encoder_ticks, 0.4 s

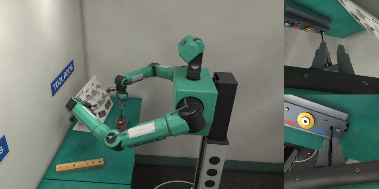R joints 61 59 -67 119 -104 95 27, 494 -289 149, 0 0 -100, 49 -87 0, 4. L joints 64 2 -52 55 -83 88 81, 654 -120 195, -36 -68 -64, 67 -67 33, 22. Torso joints 674. Base. Camera 247 1253 1071, 6 -88 -46, -100 -8 3
2739,2720,1289,3400,863,3126,2353,4,2780,2070,1451,2678,1099,3048,2967,22,674,0,0,2048

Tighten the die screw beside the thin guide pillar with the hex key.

2731,2715,1286,3395,851,3124,2393,0,2780,2069,1451,2675,1099,3048,2966,22,674,0,0,2048
